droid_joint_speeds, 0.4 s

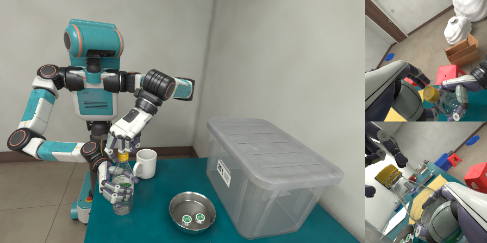R joints 61 10 -66 86 -17 -40 153, 679 178 105, 41 90 -11, 91 -42 -4, 31, tips 16 25 120, 21 70 122, 4 71 121, -12 72 118, -27 93 103. L joints 109 41 -83 74 107 -70 -23, 665 154 216, 0 0 -100, -55 83 0, 49, tips 15 -16 122, 24 -79 123, 6 -79 123, -8 -32 78, -18 -32 70. Torso joints 248. Camera 1163 166 541, -88 27 -40, 24 96 11

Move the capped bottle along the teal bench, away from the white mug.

[0.00, 0.00, 0.00, 0.00, 0.00, 0.00, 0.00, 0.83, 0.000, 0.000, 0.000, 0.000, 0.000, 0.000, 0.000, 0.000, 0.000, 0.000, 0.000, 0.000, 0.000, 0.000, 0.000, 0.08, 0.05, 0.06, 0.02, 0.03, -0.12, 0.02, 0.44, 0.000, 0.005, 0.000, 0.000, 0.000, 0.000, 0.000, -0.005, 0.000, 0.000, 0.000, 0.000, 0.000, 0.000, 0.000, 0.000]
